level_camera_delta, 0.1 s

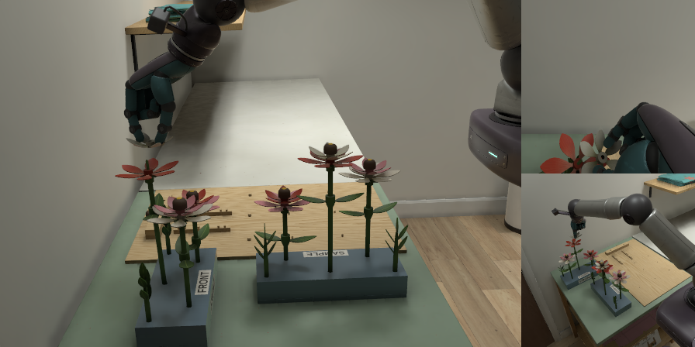R -183 241 876, -8 99 -14, -87 0 49, 14, tips 15 27 124, 15 67 125, 7 44 69, -10 41 61, -21 40 56. Base. Camera 532, -1 33 94, 100 4 0

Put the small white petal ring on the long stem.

R500501499500500500496t500503499i500498499m500500500r500500501l500500500
